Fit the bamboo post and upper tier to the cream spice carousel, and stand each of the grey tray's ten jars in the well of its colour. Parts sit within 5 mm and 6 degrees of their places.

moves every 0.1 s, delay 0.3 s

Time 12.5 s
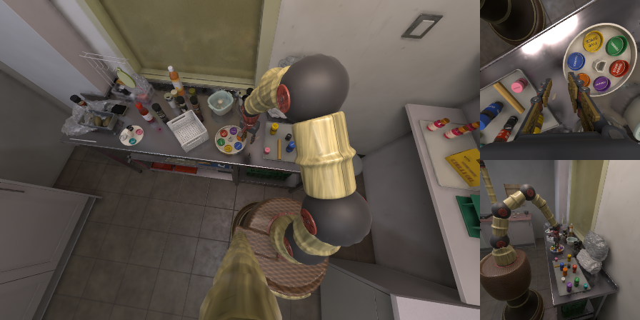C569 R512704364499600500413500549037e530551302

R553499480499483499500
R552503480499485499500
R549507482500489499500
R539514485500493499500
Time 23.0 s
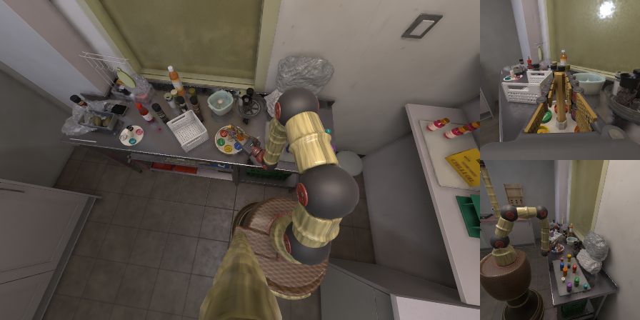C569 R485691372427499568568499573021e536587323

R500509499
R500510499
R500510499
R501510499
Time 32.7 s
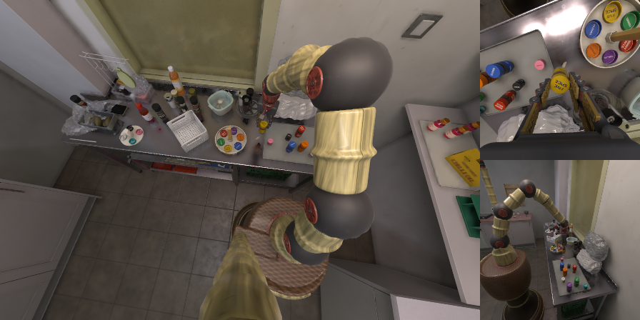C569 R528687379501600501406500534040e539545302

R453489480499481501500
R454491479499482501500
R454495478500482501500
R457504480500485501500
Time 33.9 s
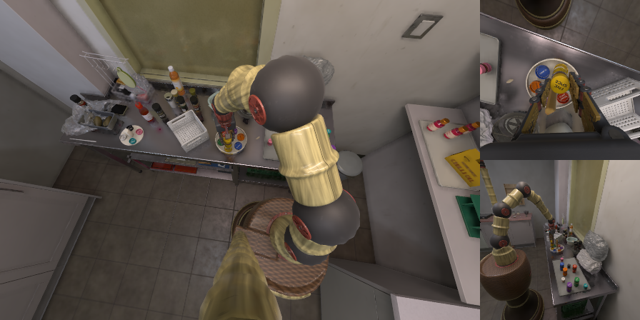C569 R480695359500600499403500475040e516548296

hold
hold
hold
R501498499
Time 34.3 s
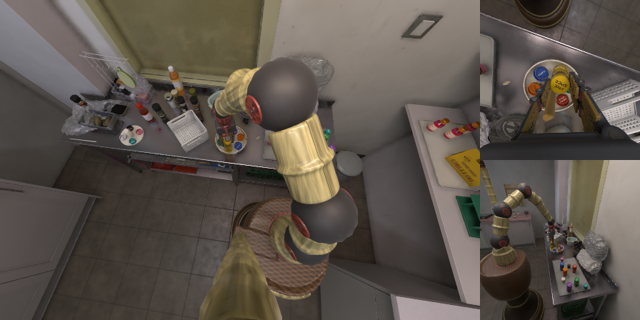C569 R480697358499600500403499475040e515549298

R500500499
R500502500
R500504501
R500504501
R501504499
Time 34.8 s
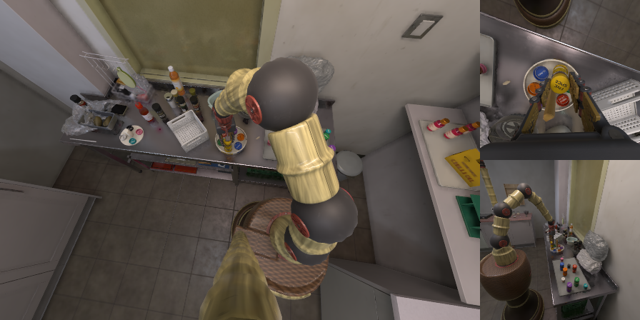C569 R480698359500600500403499475040e515549298

R501503498
R501503498
R501504499
R501504499
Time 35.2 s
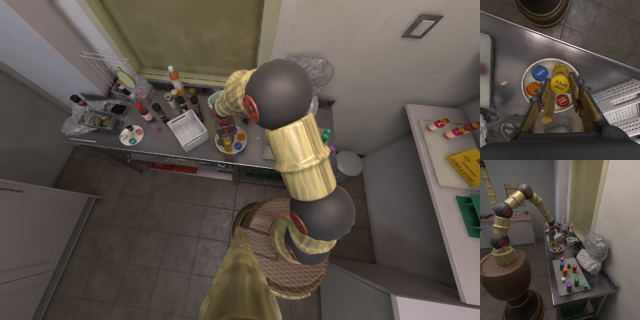C569 R480700359500600500403500475040e514551299

R500502499
hold
R501498499
hold
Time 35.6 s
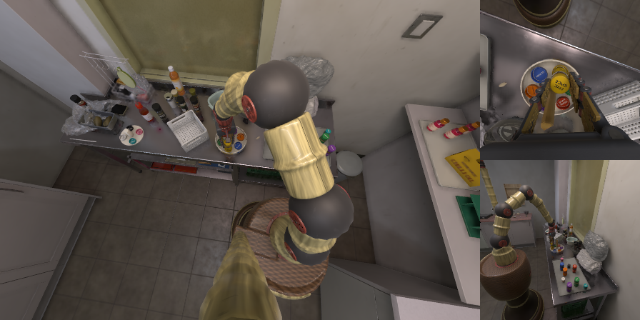C569 R480703359500600500403499475040e514552301

hold
hold
hold
hold
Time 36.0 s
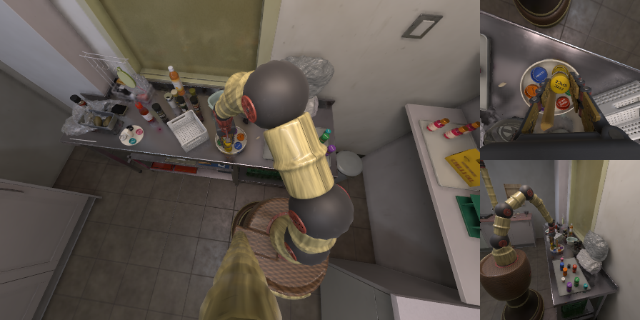C569 R480703359499600500403499475040e514552301

R500498499500500500514
hold
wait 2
R501498499
hold
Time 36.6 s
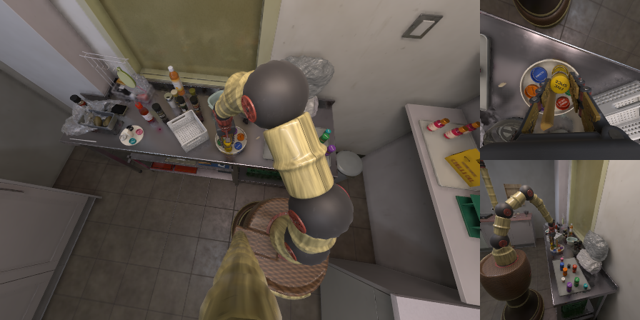C569 R479703359500600499403499475041e513553301

hold
hold
R501496499
R501491499
R501481499
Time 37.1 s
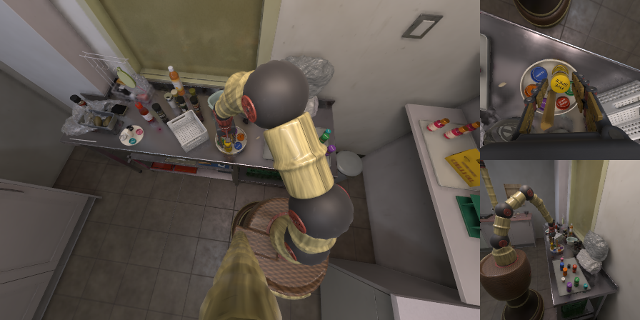C569 R480703359499600500403499475055e513552301

R502471498
R510466498500499500500
R523465498500498500500
R535471499500497500500
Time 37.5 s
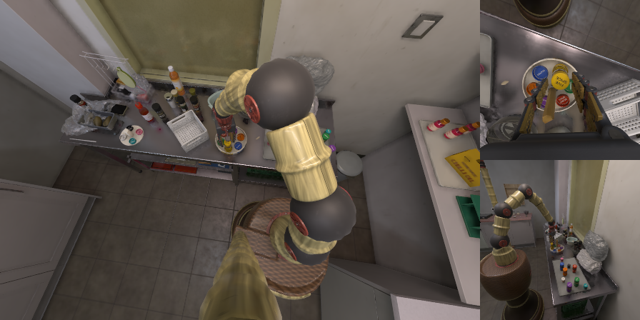C569 R480698359499600500403499475055e515550299

R546482498500496499500
R551493498500494499500
R552499498500492499500
R552502498500492499500
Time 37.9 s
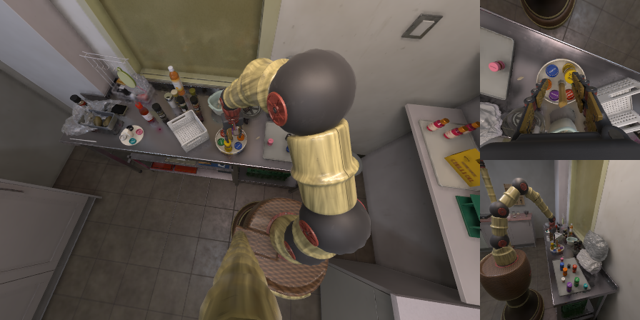C569 R491685359499600500404499472055e522542292

R552503498500492499500
R552504498500491499500
R552504498500491499500
R553504497500492499500
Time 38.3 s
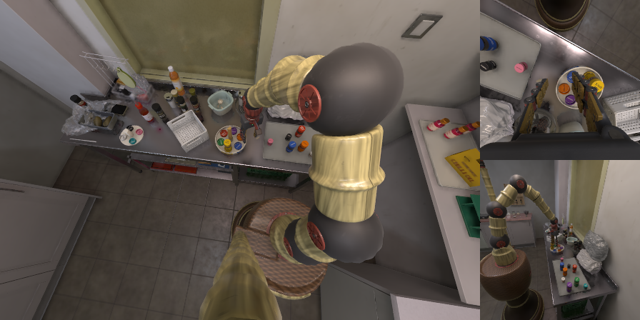C569 R513685359499600500408499461055e532539290

R553504498501492499500
R552505498501492499500
R552506498500492499500
R552507498500493499500
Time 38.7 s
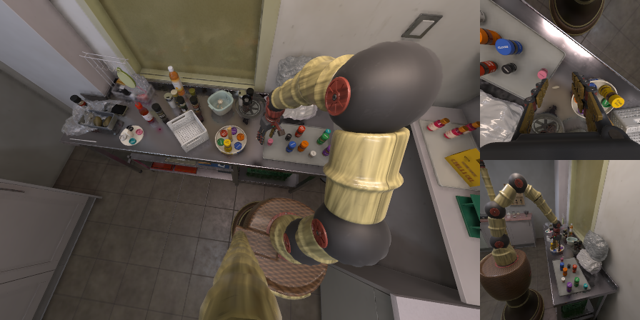C569 R535687359499600500413499450055e542539290

R552508498500495499500
R548509498500497499500
R541510499
R530510499
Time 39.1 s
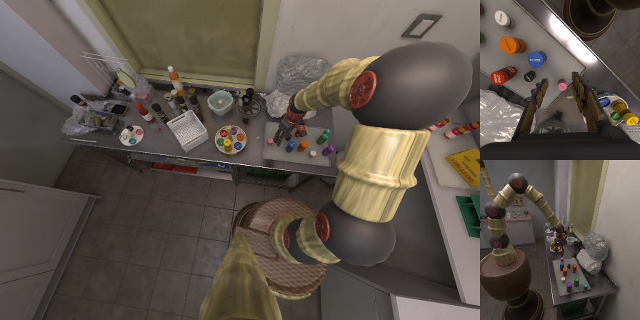C569 R557690359499600500419499441055e551540291

R518509499
R508505499
R503502499
hold
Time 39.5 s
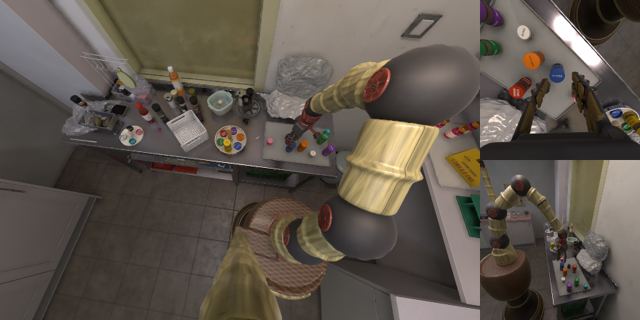C569 R572695358499600500420499439055e559543294

hold
hold
hold
R500503499
R500509499
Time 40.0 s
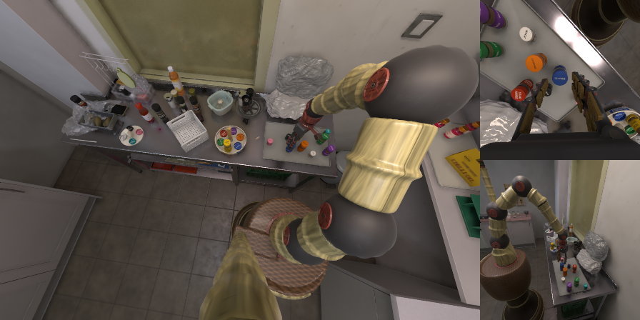C569 R573696358500600500420500439055e560544296

R501517499
R501521499
R501518499
R500511499
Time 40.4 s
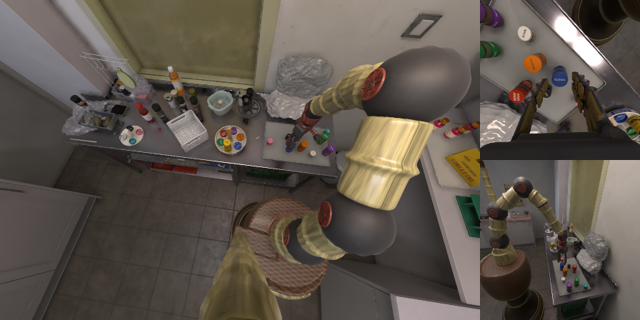C569 R573699359500600500420500439055e560545297

R500504499
hold
R501499498
hold
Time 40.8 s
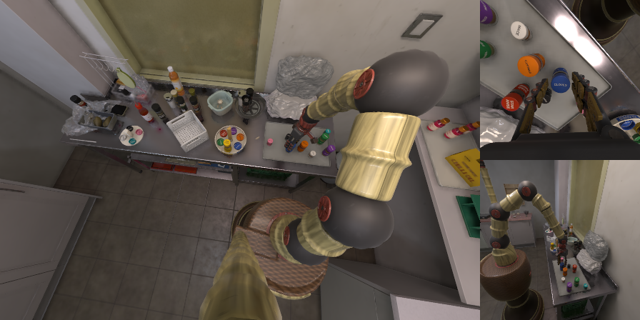C569 R573707358500600500420500439055e561549302

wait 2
R500498499501499500480
hold
R501498499500500500500
R501498499
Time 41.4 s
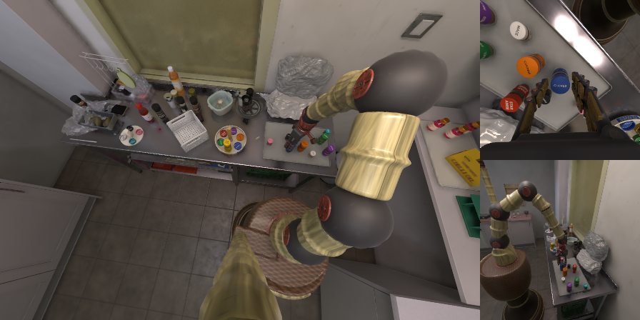C569 R573707358500600500420500439055e561550302

hold
hold
hold
hold
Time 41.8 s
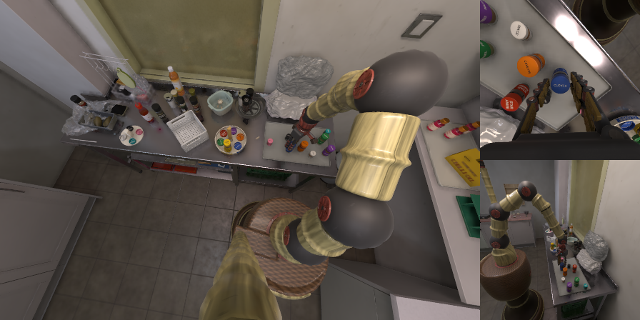C569 R573707359500600500421500439044e561549302

hold
hold
R500496499
R500490499
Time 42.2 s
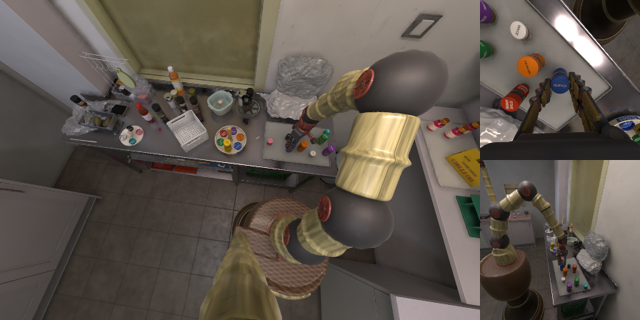C569 R573707358500600500421500439041e561549302

R495481499
R486472500
R473469501500497500500
R460472502500492500500
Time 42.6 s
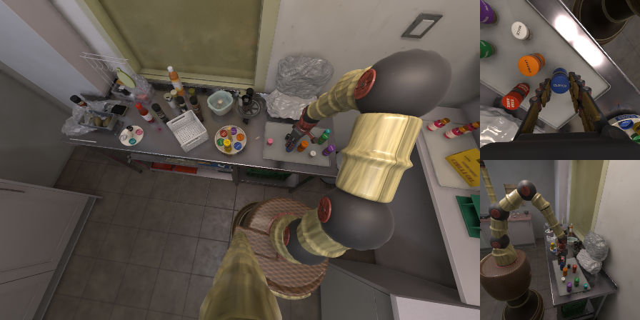C569 R573705358500600500421500439040e561549301

R452479503500487500500
R450485503500484501500
R451490503500482501500
R452492503500480501500
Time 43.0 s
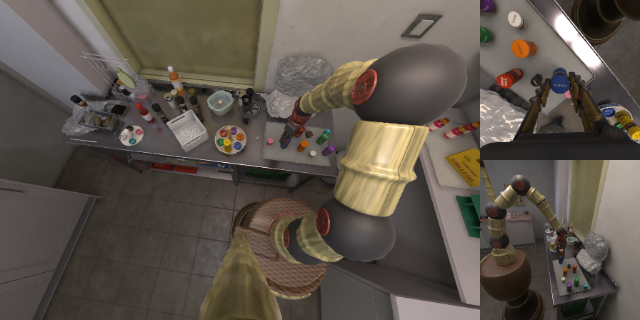C569 R559693360501600501426501433040e554542294

R451493503500480501500
R451495503500480501500
R451497503500480501500
R451499503500480501500
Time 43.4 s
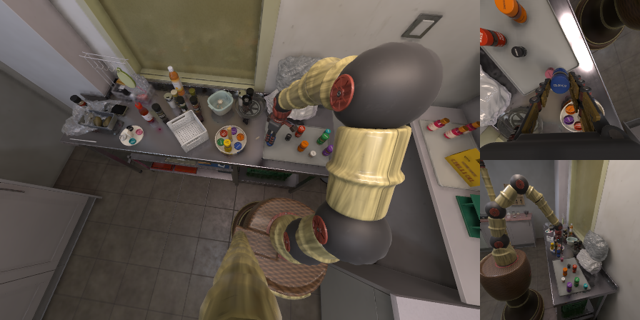C569 R538689361501600501447501416040e544540292

R450501503500482501500
R448503503500484502500
R451507503500487502500
R458513502500492501500
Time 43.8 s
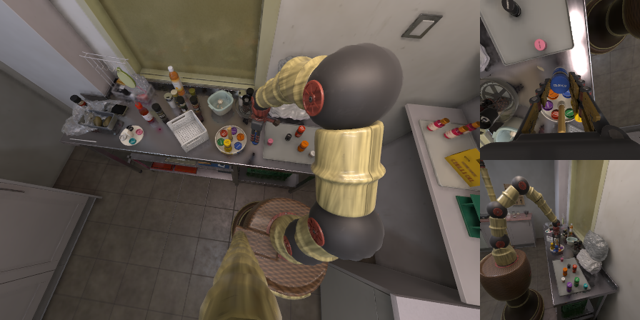C569 R517689362501600500473501404040e535541293

R470515501
R485514500
R496509500
hold
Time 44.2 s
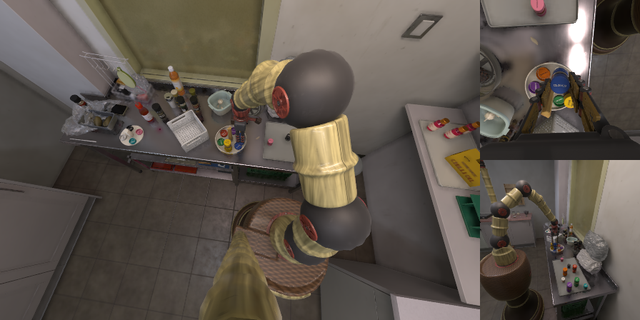C569 R497693364501600500488500401040e525546297

R501499499
hold
hold
hold
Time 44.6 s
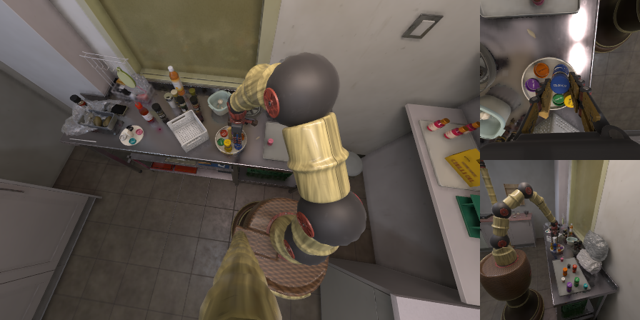C569 R495697364500600500488500401040e522549299

hold
hold
R500500498
R500502498
R500504497
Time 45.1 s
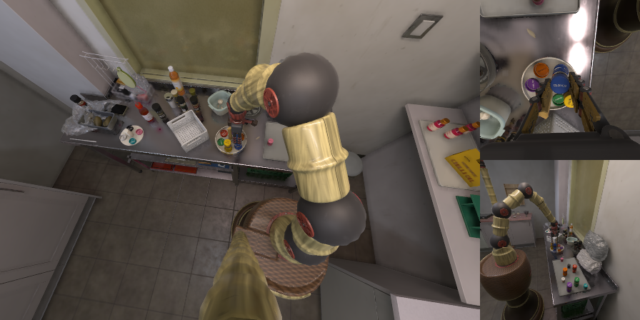C569 R495697364500600500488500401040e522549299

R500503498
R500503498
R501503498
R501504498
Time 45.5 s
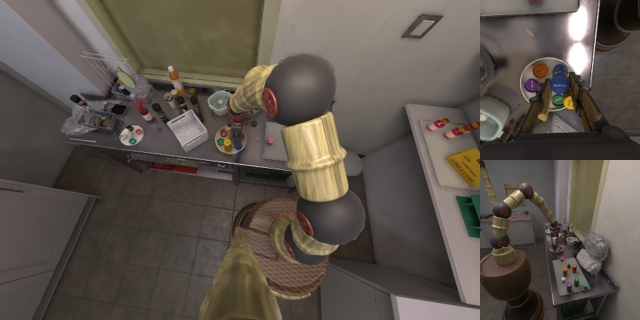C569 R494699363500600500488500401040e522550300

R501504499
R500504499
R501503499
hold
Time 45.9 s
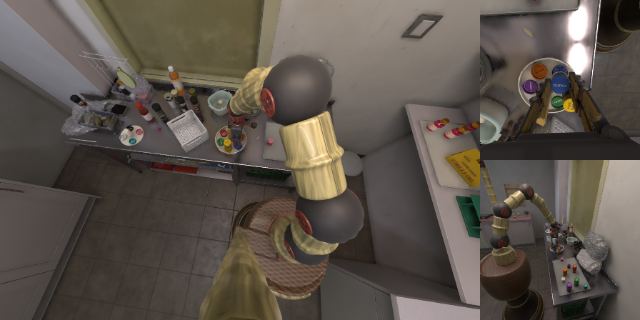C569 R494701363500600500488500401040e521551301

R500498499
hold
hold
hold
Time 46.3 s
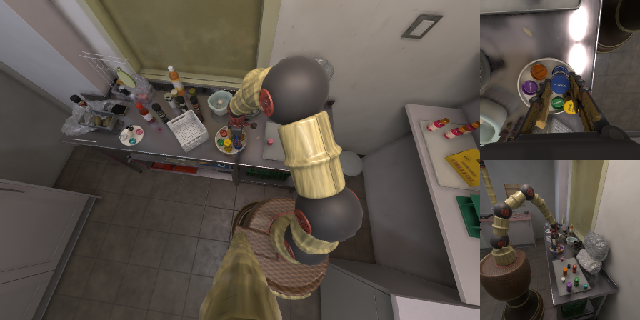C569 R494703363500600500488500401040e521552302

hold
hold
R501498499500500500514
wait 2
R501498498501500501500
hold
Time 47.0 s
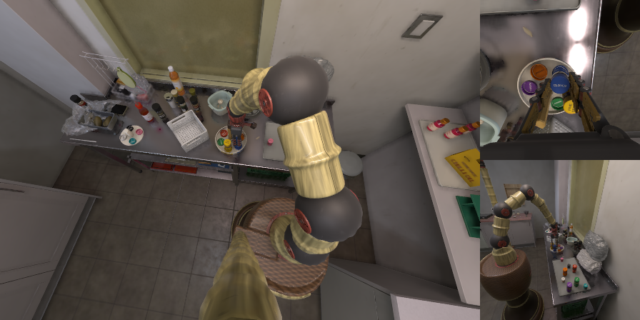C569 R494703363500600500488500401040e521552302

hold
R501498499
R500493499
R501485499
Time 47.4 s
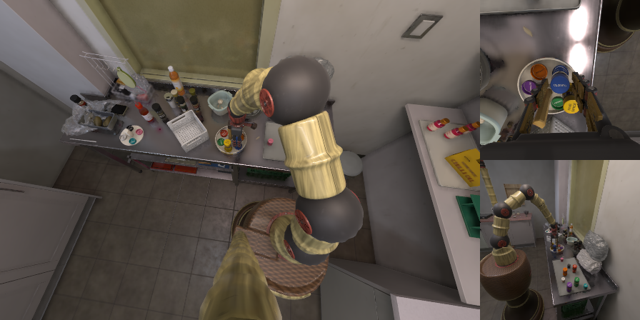C569 R494703363500600501488501401055e521551302

R504475499
R511469501
R525471505500503500500
R540478508500506500500
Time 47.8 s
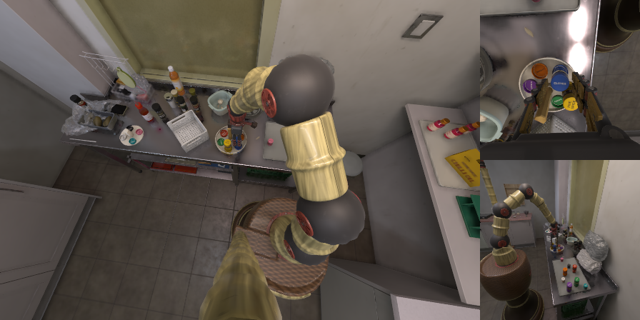C569 R495699363500600500488500401055e522550300

R549488509499510500500
R552494511500514500500
R551499510500517499500
R550500509500519499500
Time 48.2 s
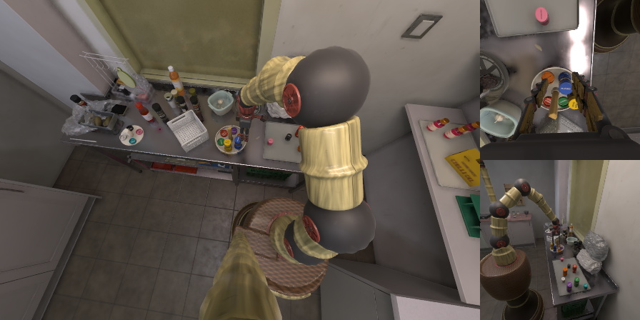C569 R507688366499600501482501402055e529544296

R549500509500519499500
R549500510500519499500
R550501510500519499500
R550501509500519499500
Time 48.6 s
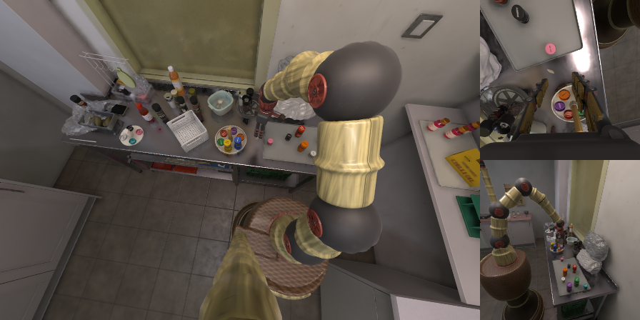C569 R528688371499600500457500409055e539544297

R549501510501519499500
R549501510501519499500
R550502510500519499500
R551502511500518499500
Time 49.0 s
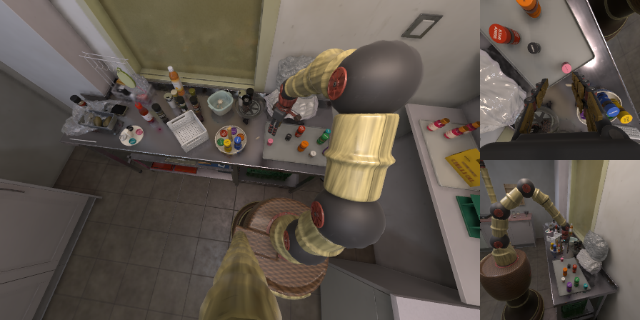C569 R549689375499600500434499425055e548545300

R552504510500515499500
R552505510501511499500
R546507509501506499500
R537507507
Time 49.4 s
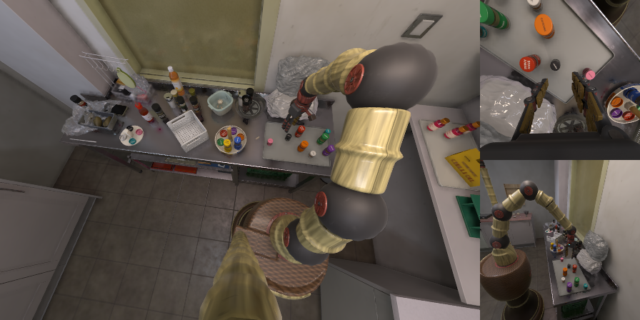C569 R571691381499600500416499446055e558548304

R524508504
R513506501
R505503500
hold
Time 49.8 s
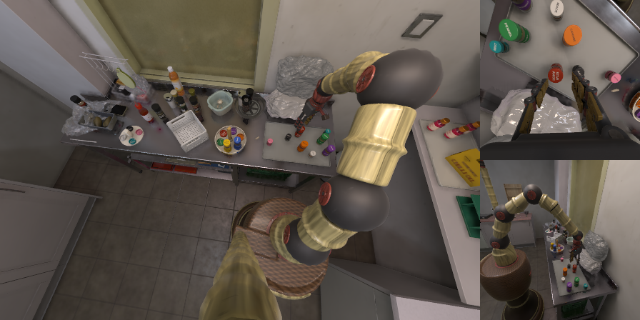C569 R588695384499600500412500452055e567554308

hold
R500498499500501500500
hold
hold
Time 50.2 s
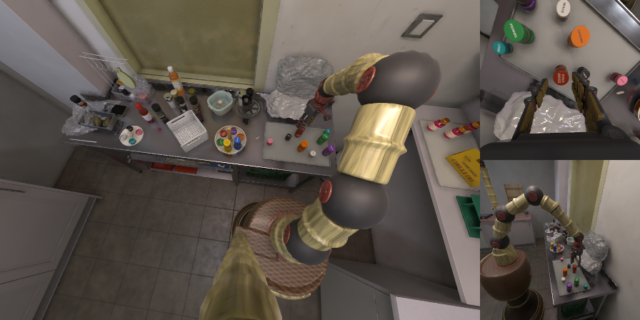C569 R591696385500600501412500452055e569555310

R500500498
R499503498
R499508498
R499516499
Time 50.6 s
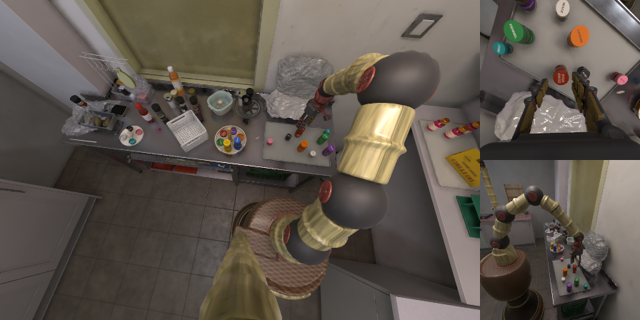C569 R591696385500600500412500453055e569555310

R500522499
R500519498
R500512498
hold
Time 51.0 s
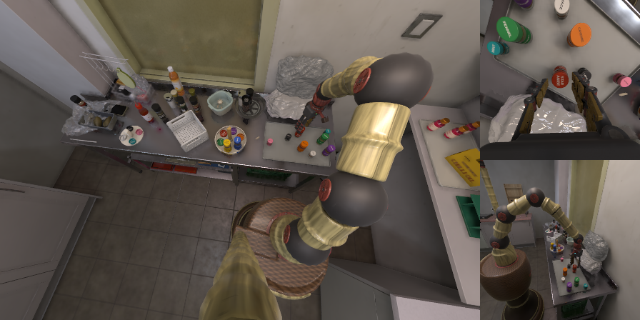C569 R590702385500600500412500453055e569558312

R500500498
hold
R501499499
hold
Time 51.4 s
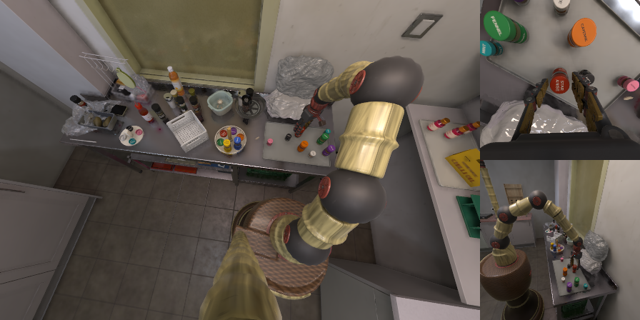C569 R590707384500600500412500453055e570561314

hold
hold
R500498499500500500480
hold
hold
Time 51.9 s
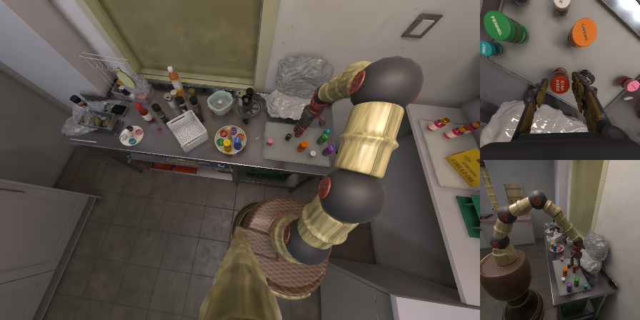C569 R590707385500600500412500453055e570561314

hold
hold
hold
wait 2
R501498498500500500493
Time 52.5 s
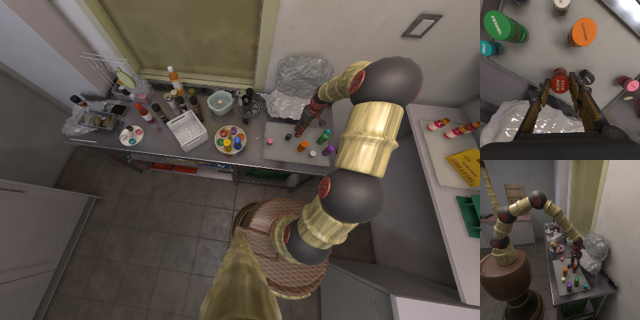C569 R590707385500600500412500453041e570561314

R501498498500500500504
R501496499
R500490499
R499480500
R498469499
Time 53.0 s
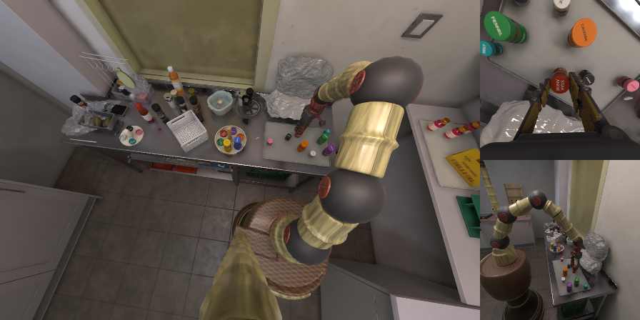C569 R590707384500600500412500453040e570561314

R493460500
R487453502
R478454504
R469459505
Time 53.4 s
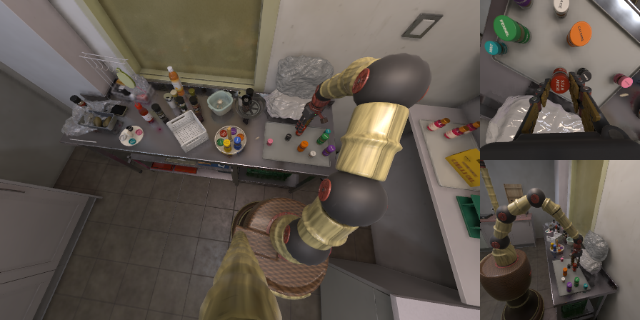C569 R589700384500600500412500453040e568557311

R460468506
R454478508
R451487509
R449495509
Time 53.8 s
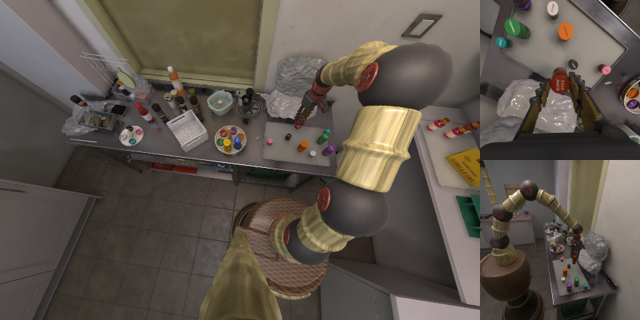C569 R580681387501600501412501453040e562548304

R449501508
R449505508
R450507507
R450508507
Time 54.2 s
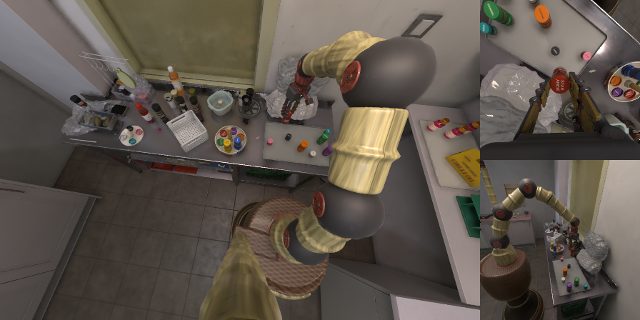C569 R560675390501600500412501453040e553546304

R450509506
R449508505
R449508503
R449508502
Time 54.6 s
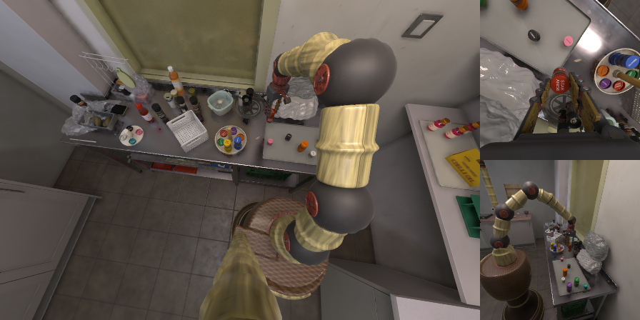C569 R538679394501600500412501453040e543549307

R449508499
R449508497
R450508493
R450508489
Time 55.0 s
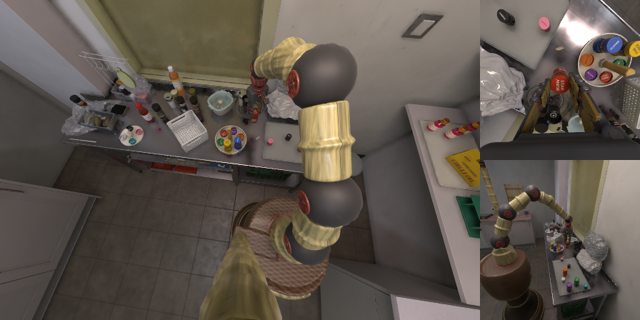C569 R515683396501600500412501453040e533553311

R451508484
R453509481
R458510481
R465512484
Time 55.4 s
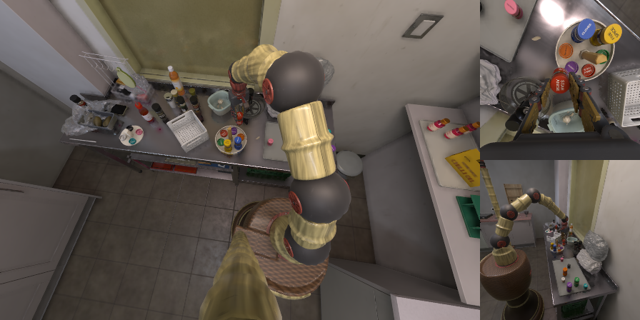C569 R493688394501600500412501453040e522557312

R476513489
R487511493
R495506496
R499501498
